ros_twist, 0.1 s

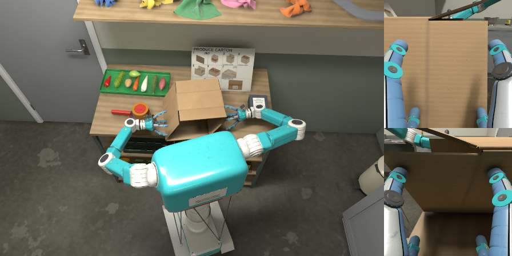R 374 -300 104, 20 97 -16, 67 -25 -70, 126, tips 0 -73 123, 72 0 123, 0 72 123, -73 0 123. L 446 69 104, -18 -98 -7, -70 8 71, 126, tips 0 73 123, 73 0 123, 0 -73 123, -73 0 123. Base. Camera -575 224 1642, 51 -16 -84, -30 -95 0

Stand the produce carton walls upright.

right_twist: {linear: {x: 0.054, y: 0.259, z: 0.053}, angular: {x: 0.35, y: -0.06, z: 0.00}}
right_gripper: {position: 0.126}
right_thumb: {thumb_x: 0.000, thumb_y: 0.000, thumb_z: 0.000}
right_index: {index_x: 0.000, index_y: 0.000, index_z: 0.000}
right_middle: {middle_x: 0.000, middle_y: 0.000, middle_z: 0.000}
right_ring: {ring_x: 0.000, ring_y: 0.000, ring_z: 0.000}
left_twist: {linear: {x: 0.013, y: 0.054, z: 0.005}, angular: {x: -0.22, y: -0.04, z: -0.03}}
left_gripper: {position: 0.126}
left_thumb: {thumb_x: 0.000, thumb_y: 0.000, thumb_z: 0.000}
left_index: {index_x: 0.000, index_y: 0.000, index_z: 0.000}
left_middle: {middle_x: 0.000, middle_y: 0.000, middle_z: 0.000}
left_ring: {ring_x: 0.000, ring_y: 0.000, ring_z: 0.000}
cmd_vel: {linear: {x: 0.000, y: 0.000}, angular: {z: 0.00}}
